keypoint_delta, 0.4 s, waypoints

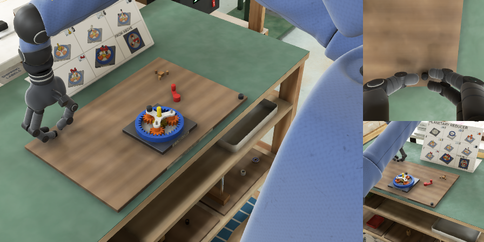R -367 901 1016, 0 100 -1, -69 -1 -72, 18, tips 0 -21 159, 15 20 160, -15 20 160. Camera 927, -1 65 76, 100 2 0

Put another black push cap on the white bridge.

R499512502493501493505501506t500505499i500494499m500494499
